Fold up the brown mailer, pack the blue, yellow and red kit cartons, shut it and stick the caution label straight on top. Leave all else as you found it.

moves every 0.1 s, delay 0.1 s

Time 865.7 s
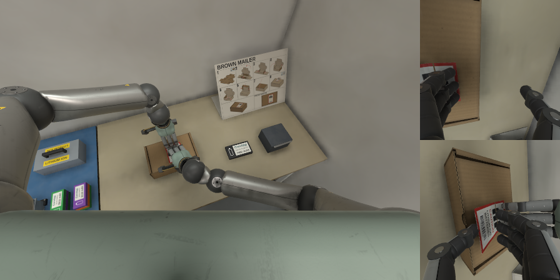C561 R469675324459573554476434571026t500475646i523518647m500518647r477518647e578628268 L453677357491597524467474591099t500559645i523437645m500442646r477442646e403573306 E500560

R530492469t500504499 Li500503502
R535492473t500504500 Li500504502
R538490480 Li500505502
R542488487e542484492 L499504500i500506502
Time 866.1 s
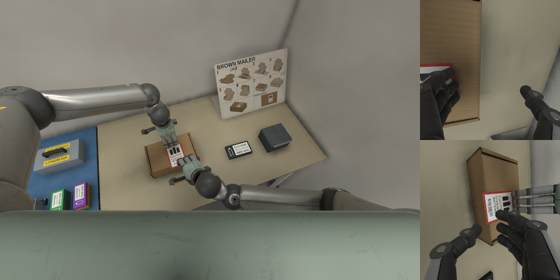C560 R484671311459573554476434571021t500479645i523518647m500518647r477518647e595625265 L453677357491597525467474591099t500559645i523438646m500442646r477442646e403573307 E500560

R547486493e547479490 Li500506502
R553484500t500501500e552473487 Li500507502
R541488502 Li500508502
R520494501 Li500508502
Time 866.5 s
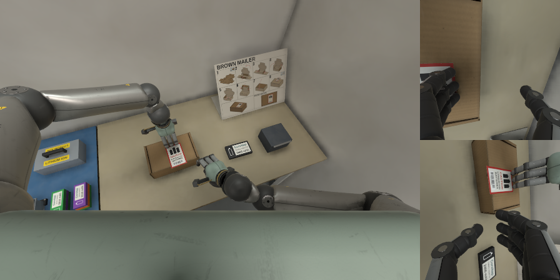C560 R503665310459574554476434572020t500480645i523518647m500518647r477518647e611617262 L452677358491597524467474591099t500559645i523438646m500442646r477442646e403573307 E500560

Li500509502
hold
Li500509502
Li500510502
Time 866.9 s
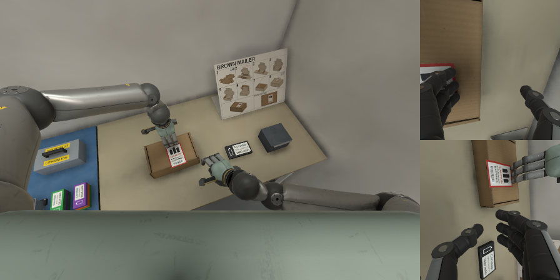C560 R505665310459574554476434572020t500480645i523518647m500518647r477518647e616614260 L453677357491597524467474591099t500559645i523439646m500442646r477442646e403574307 E500560

hold
R499500500 Li500511502
hold
R499500500 Li500512502
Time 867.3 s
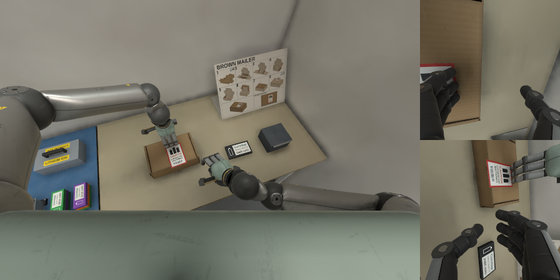C560 R505665311459574554476434572020t500480645i523518647m500518647r477518647e616614260 L452677357491597524467474591099t500559645i523440646m500442646r477442646e403574307 E500560

hold
Li500512502
L499503500i500512502
L500498500
L502494499502500499500
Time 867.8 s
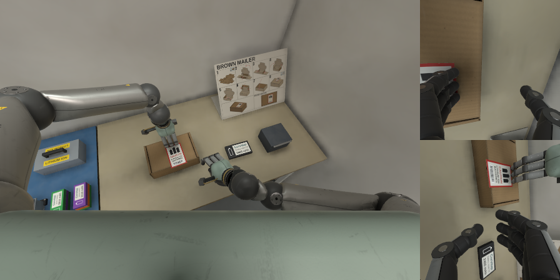C560 R505665311459574554476434572020t500480645i523518647m500518647r477518647e616614260 L452677357491597524467474591099t500559645i523445647m500442646r477442646e403574307 E500560

L511494496i500498500
L520496494i500492499
L519499494
L511501496i500494498
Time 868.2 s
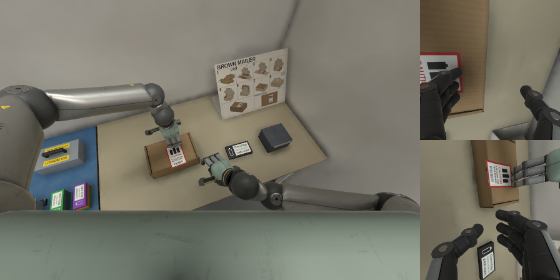C561 R505665310459574554476434572020t500480645i523518647m500518647r477518647e616614260 L459676356492596526467473590099t500559645i523445647m500442646r477442646e406574307 E500560

L505503498i500497499
L500503499
R499500499
hold
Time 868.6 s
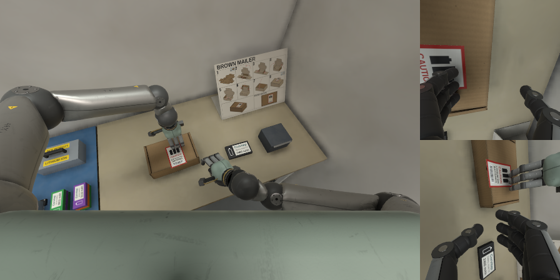C561 R505665310459574554476435572020t500480645i523518647m500518647r477518647e616614260 L460677355492596526467473590099t500559645i523442647m500442646r477442646e407575308 E500560

hold
hold
L501501499500499500500
L500501500501499501500
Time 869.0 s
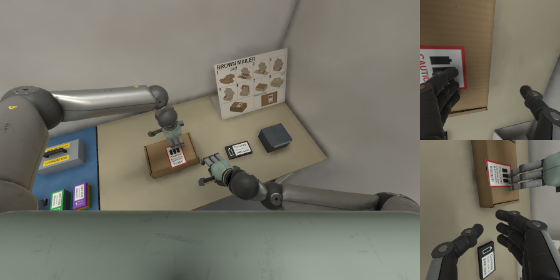C561 R505665310459574554476434572020t500480645i523518647m500518647r477518647e616614260 L460677355492596526466473590099t500559645i523442647m500442646r477442646e406575308 E500560

L499501503
L497501508
L496501512
L495501512i500503501
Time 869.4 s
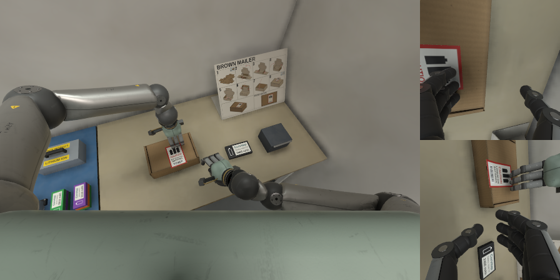C560 R505665310459574554476434572020t500480645i523518647m500518647r477518647e616614260 L459677358490596526466473590099t500559645i523439646m500442646r477442646e407575309 E500560

L497501507
L498501502501500500500i500505501
Li500506502
Li500507502
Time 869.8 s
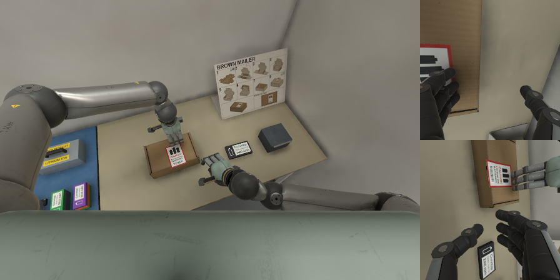C561 R505665310459574554476434572020t500480645i523518647m500518647r477518647e616614260 L458677360491596525466473590099t500559645i523439646m500442646r477442646e408575309 E500560

R498501498501500500500t500499500i500501500m500501500r500501500
R490505496506498501500t500497500i500503500m500503500r500503500e490511493 L499498500i500507502
R482510494512497503500e481520484 L498496499501500500500
R479512493514497503500e477521484 L497493498500500500500i500501500
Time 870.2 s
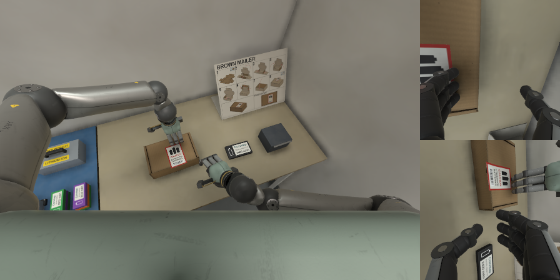C561 R502666309456570557476430567023t500479645i523519647m500519647r477519647e614616258 L458677360491596525466473590099t500559645i523444647m500442646r477442646e408574308 E500560

R477513492516497502500e475519487 L495492496i500498499
R471518493519496503500 L486494492i500497499
R468521495521496505500 L473496487
R468520497520497506500 L460497482
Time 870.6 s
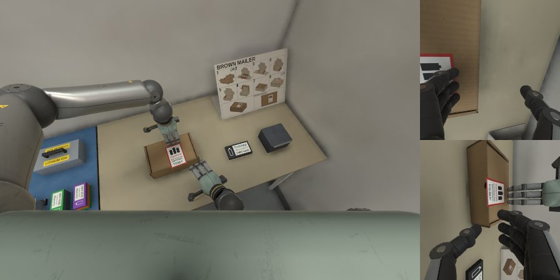C561 R491674307450551570476414545026t500477645i523521647m500521647r477521647e603625252 L453674358490596525466473590099t500559645i523443647m500442646r477442646e404573307 E500560

R470518500518498507500 L454498479
R473517505515499507500 L464500483
R477515508511500507500e465511501 L480503489e486496490
R482512511508500507500 L491506494
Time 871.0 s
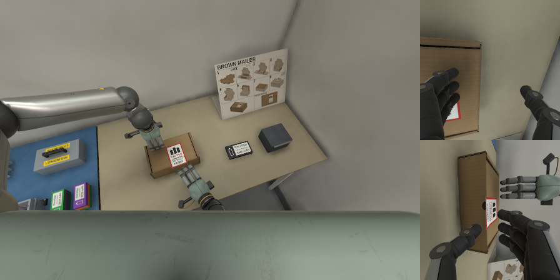C560 R479681309444526578484404521026t500477645i523521647m500521647r477521647e589632249 L438674351491596525466473590099t500559645i523443647m500442646r477442646e390571298 E500560

R488509511506500505500 L498507498
R495505506 L500508498
L501506498
R501499499
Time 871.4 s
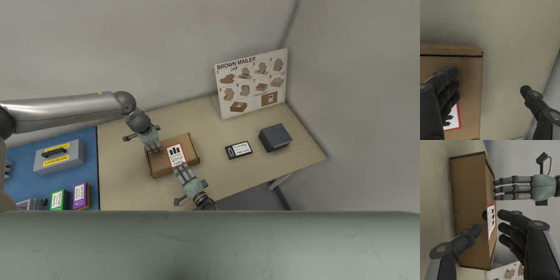C561 R473684312443517580490401514026t500477645i523521647m500521647r477521647e578634249 L436677349491596525466473590099t500559645i523443647m500442646r477442646e388571296 E500560

Li500499500
Li500498500m500499500
L500502499
Li500497500r500499500
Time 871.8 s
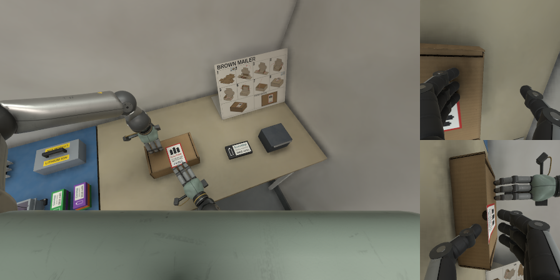C560 R473684313443517580490402514026t500477645i523521647m500521647r477521647e578634249 L436677350491597524466474590099t500559645i523443647m500443646r477442646e389571297 E500560

hold
R501499499 Lm500499500
Li500497500
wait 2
R497500508500500501500 Li500497500
R494500515
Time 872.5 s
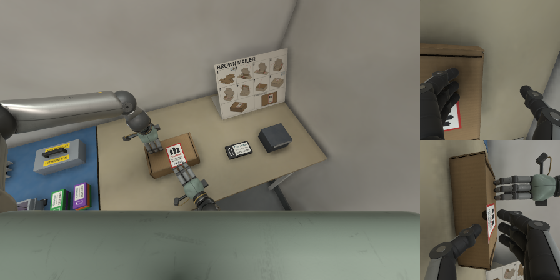C560 R473684313443518580490402514026t500477645i523521647m500521647r477521647e578634249 L436677350491597524466474590099t500559645i523443647m500442646r477442646e389571297 E500560

R495496512 Li500496500m500499501
R499492505
R501489501
R500488502 Lm500499500
